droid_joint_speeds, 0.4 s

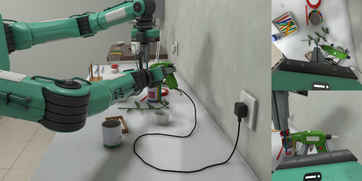R joints 76 4 -92 75 157 25 80, 735 241 181, 68 74 -3, 69 -62 37, 55. L joints 93 45 -80 87 91 -102 -81, 652 294 224, 1 0 -100, 84 -54 0, 1. Torso joints 524. Base. Camera 636 -801 438, -3 95 -30, 100 2 -4

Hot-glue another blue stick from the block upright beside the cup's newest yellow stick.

[-0.01, 0.00, 0.00, -0.01, -0.01, 0.00, 0.00, 0.50, -0.01, 0.30, 0.00, 0.10, 0.00, -0.01, 0.09, 1.00, 0.004, 0.000, 0.000, 0.000]
